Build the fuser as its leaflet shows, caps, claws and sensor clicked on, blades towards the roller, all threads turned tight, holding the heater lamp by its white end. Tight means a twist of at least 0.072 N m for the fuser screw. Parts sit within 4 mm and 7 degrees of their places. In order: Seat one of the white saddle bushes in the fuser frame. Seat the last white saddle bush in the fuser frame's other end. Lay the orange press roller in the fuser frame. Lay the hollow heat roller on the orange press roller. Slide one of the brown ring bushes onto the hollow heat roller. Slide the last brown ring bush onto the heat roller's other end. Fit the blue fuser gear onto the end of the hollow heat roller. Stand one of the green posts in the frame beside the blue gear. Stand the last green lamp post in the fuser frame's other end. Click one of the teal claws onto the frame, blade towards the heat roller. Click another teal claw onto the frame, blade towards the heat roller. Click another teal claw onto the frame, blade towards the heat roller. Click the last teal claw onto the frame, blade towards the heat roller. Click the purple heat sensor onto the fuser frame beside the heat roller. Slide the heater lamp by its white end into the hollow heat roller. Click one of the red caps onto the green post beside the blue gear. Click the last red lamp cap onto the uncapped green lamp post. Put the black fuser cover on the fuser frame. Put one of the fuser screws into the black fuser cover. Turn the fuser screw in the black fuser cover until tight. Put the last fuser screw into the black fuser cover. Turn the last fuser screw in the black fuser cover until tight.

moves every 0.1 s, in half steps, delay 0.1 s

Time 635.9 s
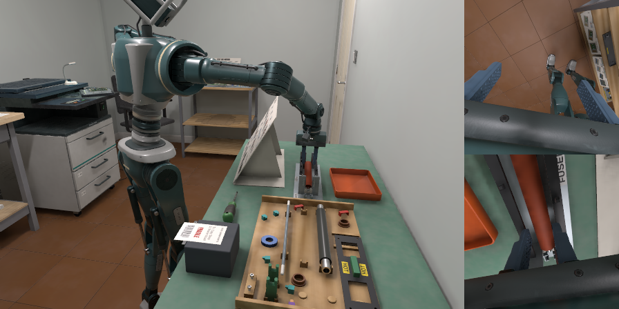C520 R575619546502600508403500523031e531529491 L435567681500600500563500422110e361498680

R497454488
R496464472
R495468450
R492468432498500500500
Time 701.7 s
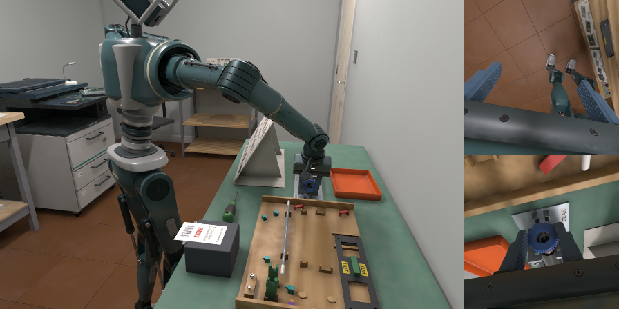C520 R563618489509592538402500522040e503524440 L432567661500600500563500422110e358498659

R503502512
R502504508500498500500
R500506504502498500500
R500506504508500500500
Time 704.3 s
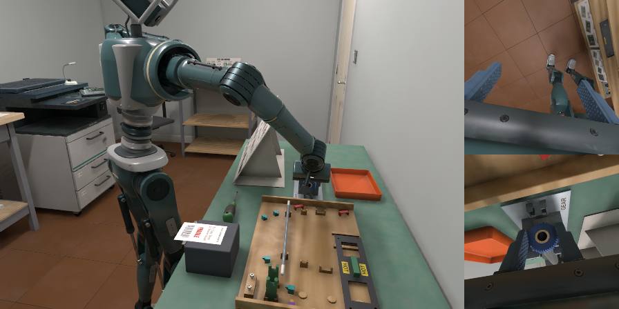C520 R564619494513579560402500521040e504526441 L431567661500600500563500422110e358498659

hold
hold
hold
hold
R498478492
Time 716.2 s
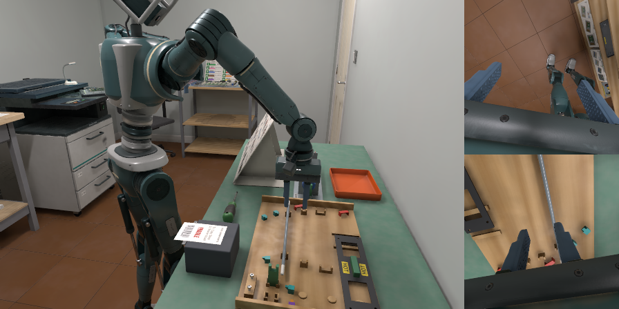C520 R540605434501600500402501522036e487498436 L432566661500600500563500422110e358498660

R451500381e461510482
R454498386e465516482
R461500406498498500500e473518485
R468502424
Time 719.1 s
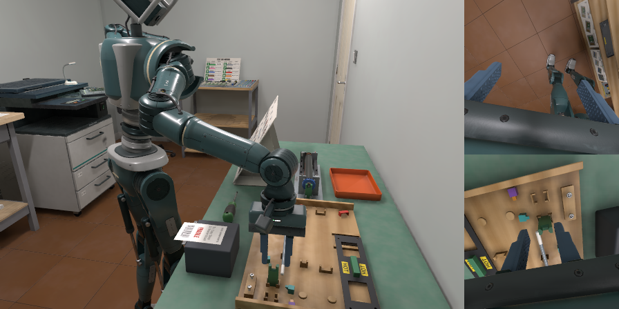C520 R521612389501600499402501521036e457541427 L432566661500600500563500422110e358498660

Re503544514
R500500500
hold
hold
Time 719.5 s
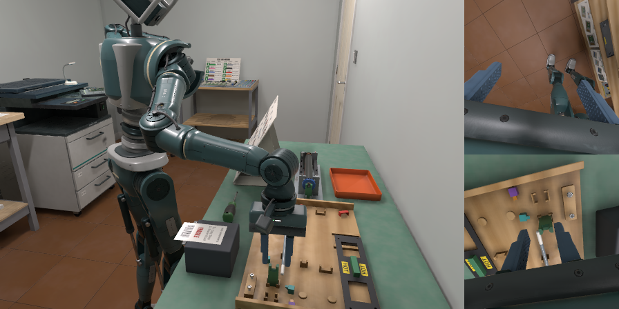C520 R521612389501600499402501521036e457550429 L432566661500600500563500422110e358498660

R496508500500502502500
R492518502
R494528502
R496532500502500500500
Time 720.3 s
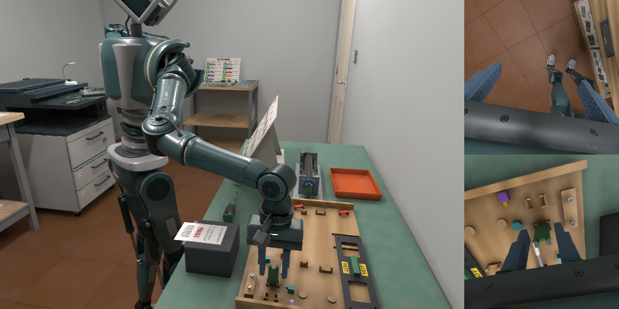C520 R520620389500600500402500522036e458552430 L432567661500600500563500422110e358498660

hold
R500500500500500500464
hold
hold
hold
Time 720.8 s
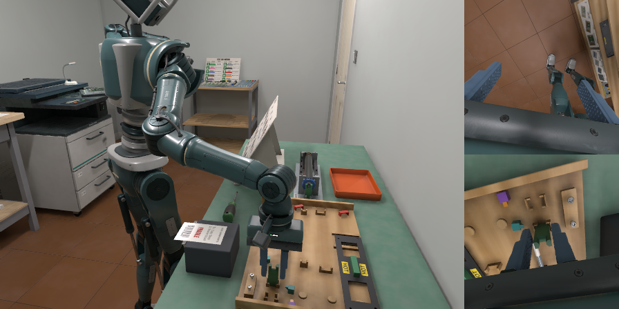C520 R520620389500600500402500522024e458553430 L432567661500600500563500422110e358498660

hold
hold
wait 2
R500480500
R500462500e492492496
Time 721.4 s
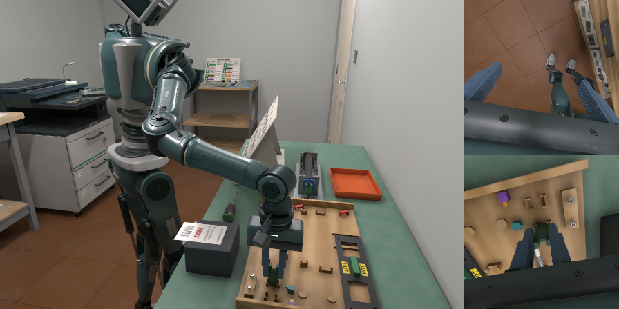C520 R520620389500600500402500522021e458553430 L432567661500600500563500422110e358498660

R500454504500498500500
R503458512500494500500
R510470529500484502500
R517482549500476502500
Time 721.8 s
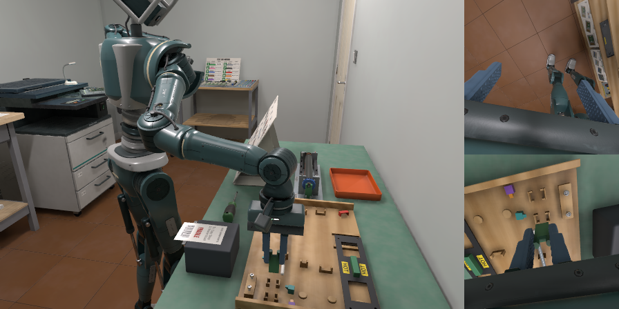C520 R520611391500600500402500519021e456550429 L432567661500600500563500422110e358498660

R524486567500468500500
R526486573500464500500e494500500
R522490567500466500500e498504502
R519494557502472500500
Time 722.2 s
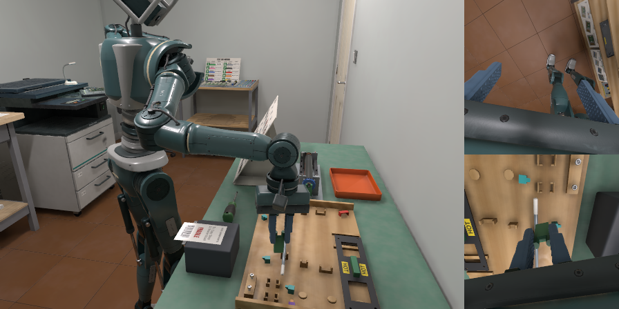C520 R525608404499600499400499495021e455549429 L432567661500600500563500422110e358498660

R524494563502468500500
R528492573500464500500
R526492569500466500500e516500499
R521492559500470500500e516502501
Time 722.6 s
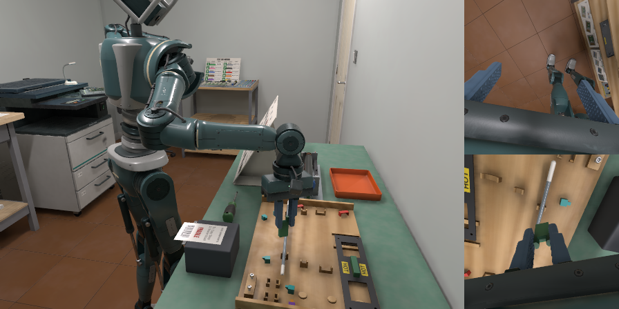C520 R530607418500600499404499472021e456548429 L432567661500600500563500422110e358498660

R524494563502468500500e520502501
R528492575502464500500
R533492584500458500500
R533490586500456500500e542488500
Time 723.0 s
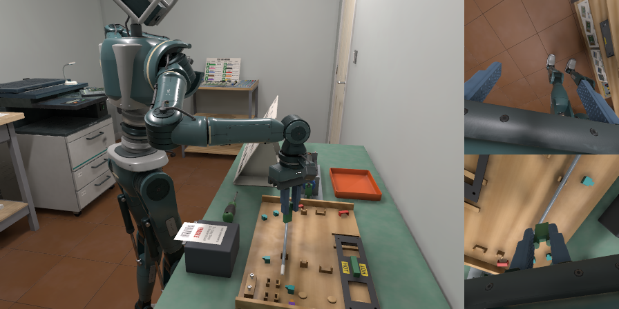C520 R536605432500600499414499449021e460548429 L432567661500600500563500422110e358498660

R528492573500464500500e540492502
R523494559502472500500e536496504
R526494563502468500500e542492506
R530492576500460500500e552486507
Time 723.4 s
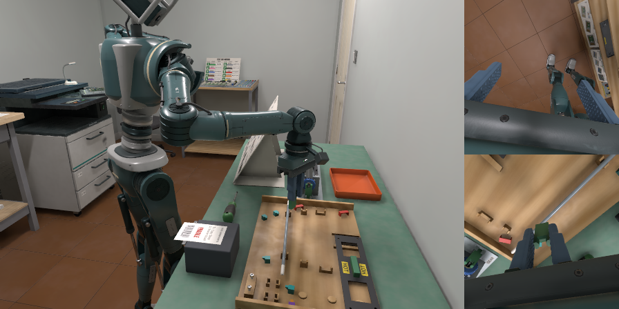C520 R542604447500600499430499429021e468546429 L432566661500600500563500422110e358498660

R535490586500458500500e563482510
R533490584500458500500e563480512
R526492569500466500500e555480513
R521494557502472500500e545482513
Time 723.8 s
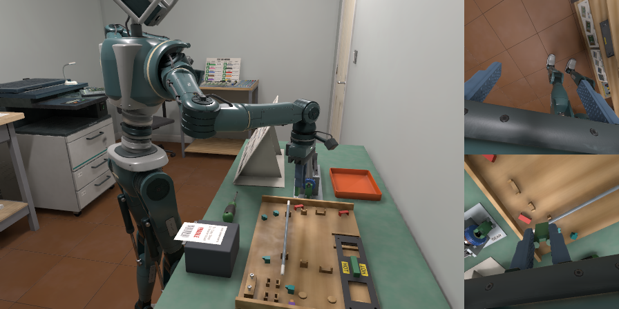C520 R549602464500600499454499411021e481542431 L432567661500600500563500422110e358498660

R526492565502468500500e555466517
R530492576500460500500e574446526
R529494581500458502500e574444532
R526492575502464500500e564456534
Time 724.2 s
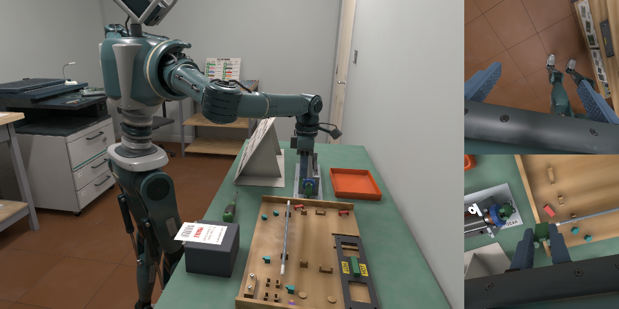C520 R555600478500600499478499402021e493535435 L432567661500600500563500422110e358498660

R524492563502470500500
R519494555500472500500
R519494557500472500500
R521496561500470500500
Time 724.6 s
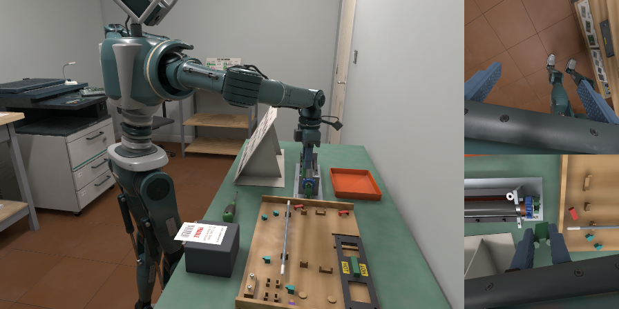C520 R560599492499600499501499400021e505527442 L432567661500600500563500422110e358498660

R521498561500470500500
R519500559500470500500
R517500561502470500500
R518500563502468500500
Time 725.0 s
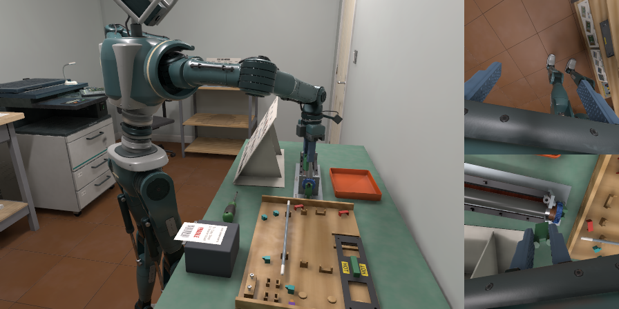C520 R564599504499600499523499403021e515523451 L432567661500600500563500422110e358498660

R519500561500470498500
R517500561500470500500
R520502575500464500500
R525502589500456500500
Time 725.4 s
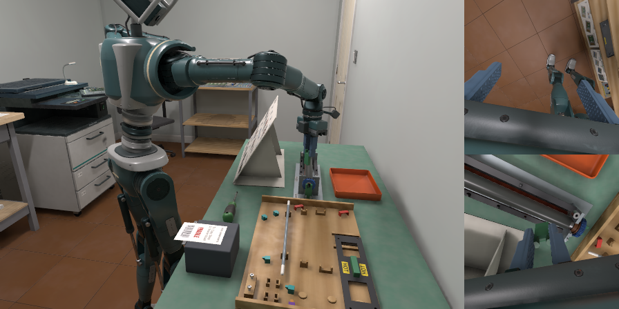C520 R568599518499600499544499410021e522520461 L432567661500600500563500422110e358498660

R523502587500458500500
R518502573502464500500
R516502563502468498500
R515500561502470498500
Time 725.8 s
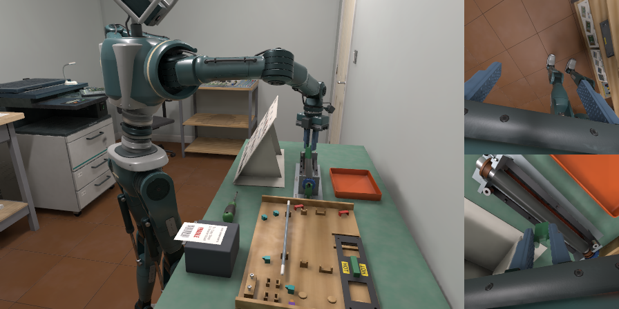C520 R572599535499600499568500427021e530519477 L432567661500600500563500422110e358498660

R516502575500464500500
R519502587500458500500
R517502579500462500500
R514502563500470500500
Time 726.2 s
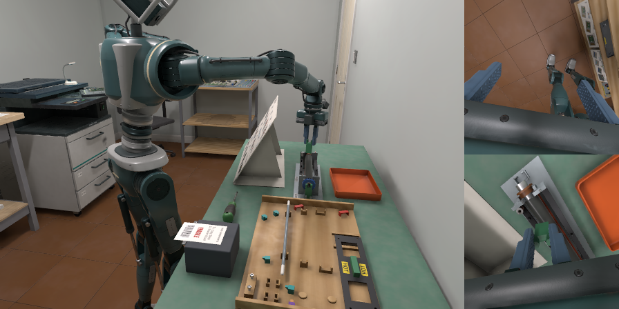C520 R576600551500600499585500448021e534521492 L432567661500600500563500422110e358498660

R513504557500472500500
R513506561500470498500
R513512559500472498500
R513520549502476500500
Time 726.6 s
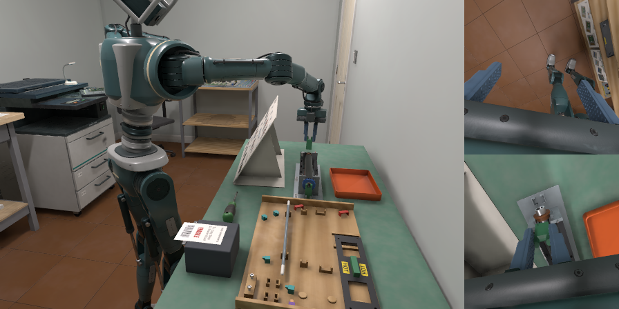C520 R578601564500600499594500467021e534523506 L432567661500600500563500422110e358498660

R508544532502484500500
R505564516500492500500
R502564506500496498500
R502548502
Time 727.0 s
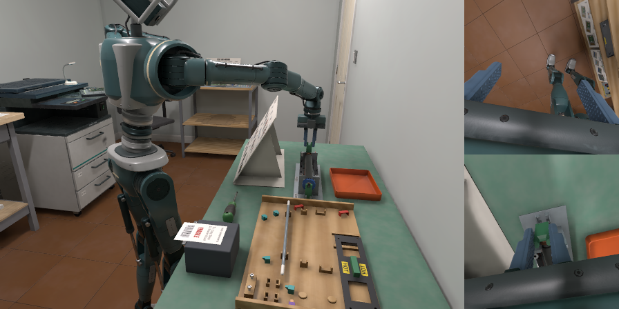C520 R580611570499600499597501477021e533530517 L432567661500600500563500422110e358498660

R500524500
R500508500
R500500500
hold
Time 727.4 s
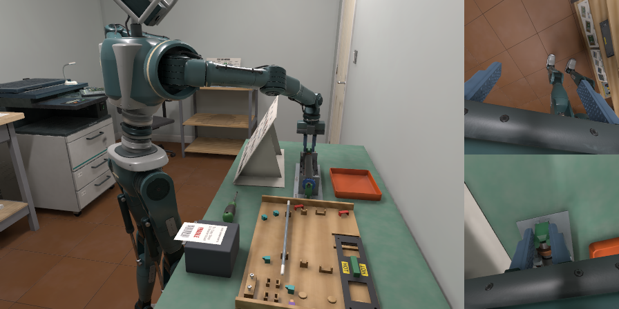C520 R580615570500600499597500477021e532534518 L432567661500600500563500422110e358498660

R500502498
R500508492500500502500
R497514488
R497516490
R498514496
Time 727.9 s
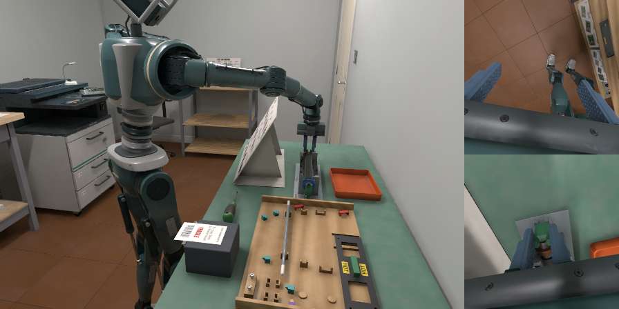C520 R580617568499600500597500477021e532535518 L432567661500600500563500422110e358498660

hold
hold
hold
R500512498
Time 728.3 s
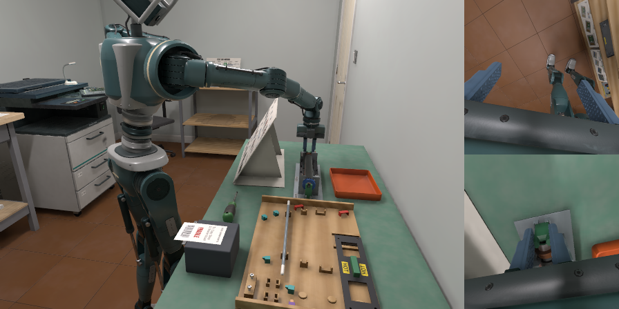C520 R580619568500600500597500477021e532536517 L432567661500600500563500422110e358498660

R500520498
R500516498
R500506498
hold
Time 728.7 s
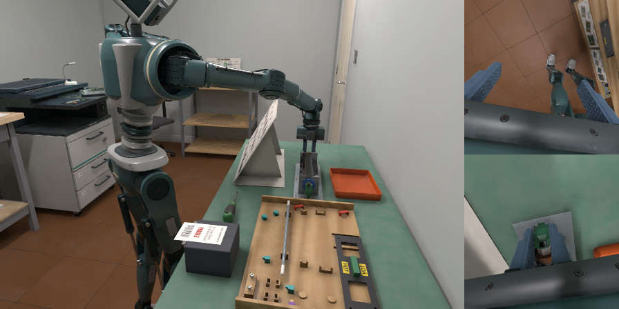C520 R580621568500600500597500477021e532537518 L431567661500600500563500422110e358498660

hold
R500506498498500500510
hold
hold
hold
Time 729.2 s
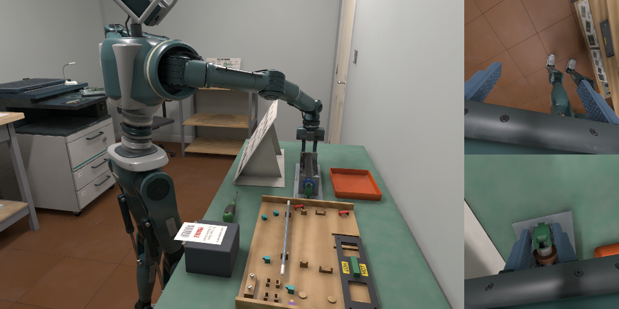C520 R580622568500600499597500477031e531538519 L432567661500600500563500422110e358498660

hold
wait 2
R500480500
R500462500e507470490
R500452498e507464486
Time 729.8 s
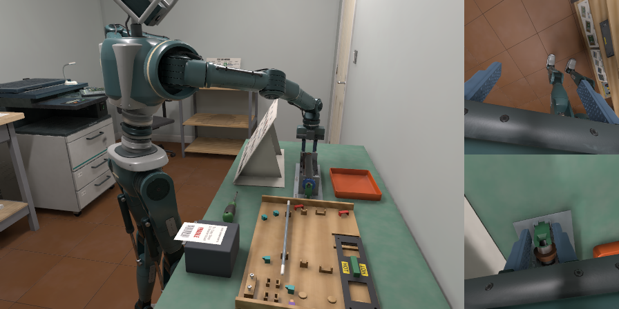C520 R580619568500600499597500477031e532537518 L432567661500600500563500422110e358498660

R498454498500502500496e507466486
R495452486500510500500
R490456471500520502500
R485472453500530502500
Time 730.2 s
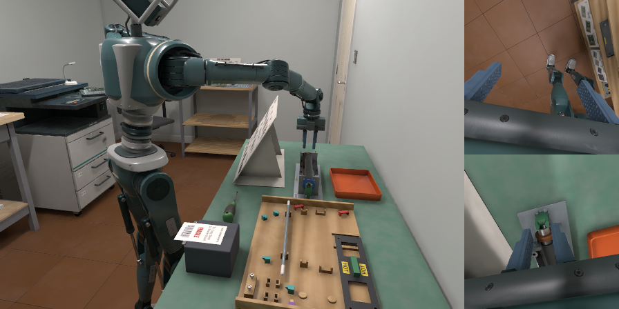C520 R579609566500600499596500473027e533529514 L432567661500600500563500422110e358498660

R483488439500538500500
R481498419500552500500
R478498401500564500500
R476500391500570500500
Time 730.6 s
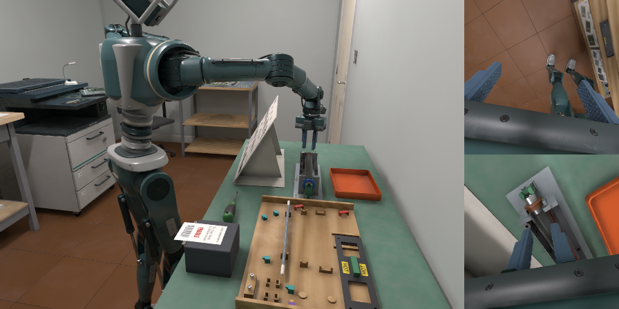C520 R575607552500600499583500444027e534524499 L432567661500600500563500422110e358498659

R474500389500570500500
R472500389500572502500
R470500390498572502500
R468502392498572502500
